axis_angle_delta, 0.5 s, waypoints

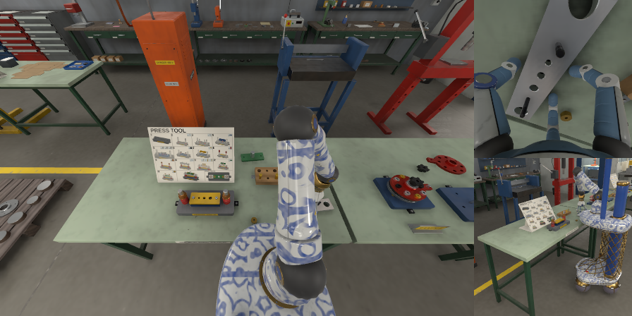R 356 -185 867, 0 0 -100, 99 11 0, 76, tips 0 -63 147, 33 19 146, -32 19 147. Base. Head 0 50. Camera 17 151 1604, 65 0 -76, 0 -100 0

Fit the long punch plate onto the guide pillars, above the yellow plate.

position: -0.1 -0.1 -0.3; rotation: -0.74 -0.65 0.15 0.3; gripper: 6.3; thumb: 0.0 1.0 0.0; index: -0.4 -0.2 0.0; middle: 0.4 -0.3 0.0
base: 0.0 0.0 0.0
head: -0.1 0.0
